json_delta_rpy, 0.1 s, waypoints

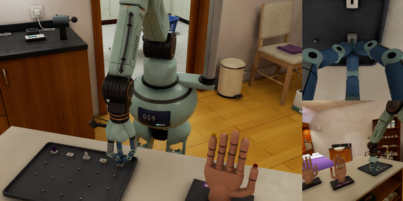R 443 -15 39, -1 0 -100, -87 50 1, 7, tips 0 -11 147, 10 6 147, -10 6 147. Base. Camera 1192 267 684, -85 -21 -48, -25 97 1

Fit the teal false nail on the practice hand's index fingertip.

{"arm": {"grip": 0.00, "thumb": {"thumb_x": 0.0, "thumb_y": 4.5, "thumb_z": -0.1}, "index": {"index_x": -3.9, "index_y": -2.4, "index_z": -0.1}, "middle": {"middle_x": 4.0, "middle_y": -2.4, "middle_z": -0.1}}, "base": {"forward": -0.1, "left": 0.3, "turn_left": 0.0}}
